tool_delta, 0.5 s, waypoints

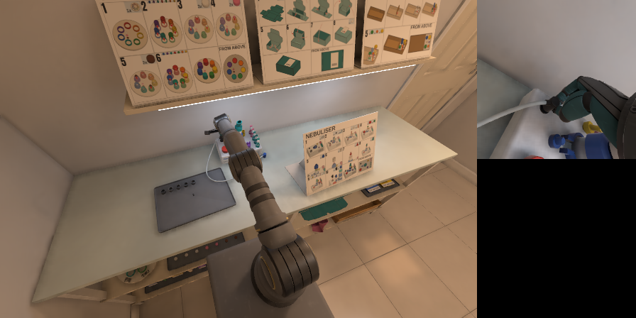R -85 653 727, 1 100 1, -4 -1 100, 0, tips 8 41 100, 14 46 103, 6 47 103. Base. Head -19 49. Camera 735, 0 75 66, 100 0 0

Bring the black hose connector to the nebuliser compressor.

R506498492501500500500t509523485i503487493m498486493 B500500500
